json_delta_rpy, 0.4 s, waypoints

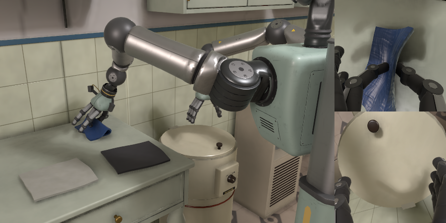R 624 20 850, 0 0 -100, 0 100 0, 126, tips 0 -75 145, 23 74 147, 0 74 147, -23 74 147. L 639 523 881, 26 39 -88, 53 -82 -21, 6, tips 0 15 145, 23 -78 145, 0 -8 146, -23 -78 145. Camera -634 701 1393, 87 -34 -34, -37 -93 0

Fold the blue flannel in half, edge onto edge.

{"right": {"position": {"x": -0.3, "y": 0.2, "z": 0.2}}, "left": {"position": {"x": 5.6, "y": -10.2, "z": -0.2}, "rotation": {"roll": -1.8, "pitch": -0.8, "yaw": -1.0}, "grip": 0.87, "thumb": {"thumb_x": 0.0, "thumb_y": 50.4, "thumb_z": 0.5}, "index": {"index_x": 0.0, "index_y": -23.2, "index_z": -15.0}, "middle": {"middle_x": 0.0, "middle_y": -54.4, "middle_z": 1.2}, "ring": {"ring_x": 0.0, "ring_y": -24.6, "ring_z": -16.2}}}
